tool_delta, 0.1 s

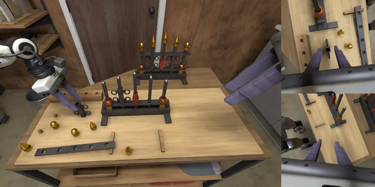R 238 241 237, -30 94 16, 46 0 89, 47. L -276 429 355, 26 97 0, 4 -1 -100, 45. Base. Head -3 46. Camera 532, 0 72 70, 100 0 0

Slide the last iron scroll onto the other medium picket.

R500500500 L501500517500500500500 B500500500 E501500
